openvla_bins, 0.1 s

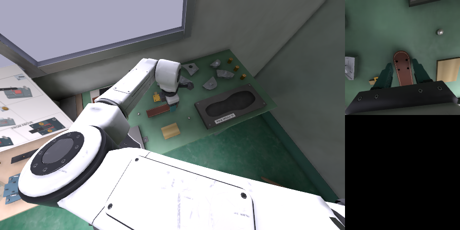R -11 -54 595, 0 39 92, 37 85 -37, 53. Base. Head -22 67. Camera 552, 0 -39 -92

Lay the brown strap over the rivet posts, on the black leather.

128 128 129 128 128 128 144 128 128 128 128 128
